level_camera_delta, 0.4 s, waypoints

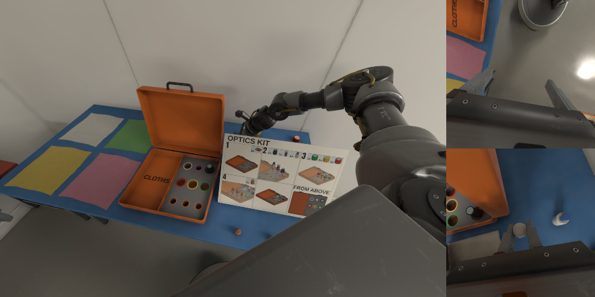R 53 586 557, -56 82 15, 25 0 97, 24. L -441 337 54, 0 100 0, -7 0 -100, 110. Base. Head -26 49. Camera 682, 0 75 66, 100 0 0

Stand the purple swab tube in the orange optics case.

R574356502499534496496 L500500500 B500500500
